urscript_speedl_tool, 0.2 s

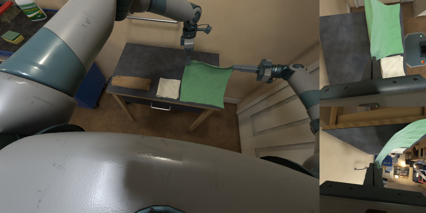R 453 552 509, -86 30 42, -45 -5 -89, 2. L 176 555 556, 16 98 -8, -16 -5 -99, 2. Base. Camera 1472, 0 91 41, 100 0 0

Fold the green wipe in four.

speedl(in_tool([0.035, -0.061, 0.028, 0.03, -0.01, -0.08]), a=5) # right
rq_move(255) # right
speedl(in_tool([-0.005, -0.056, 0.042, 0.07, 0.00, 0.01]), a=5) # left
rq_move(255) # left
set_base([0.000, 0.000, 0.00])
